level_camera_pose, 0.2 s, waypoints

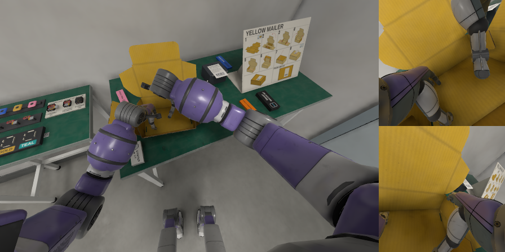R -49 457 386, -4 100 -6, 43 7 90, 96, tips 15 -36 106, 21 130 107, 4 133 106, -13 131 104. L -170 521 348, 9 100 0, 14 -1 -99, 50, tips 15 -4 123, 16 -95 123, 6 -43 74, -10 -40 66. Base. Head -4 59. Camera 1316, 0 86 52, 100 0 0
R488614346496600494543507590096t500500500i500500500m500500500r500500500 L457630337509600500514499401050t500500500i500500500m500500500r500500500 B500500500 E500500

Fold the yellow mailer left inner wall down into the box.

R489617338495599487536514592096m499495503 L457632336508600496514495401049t501500500i501502501
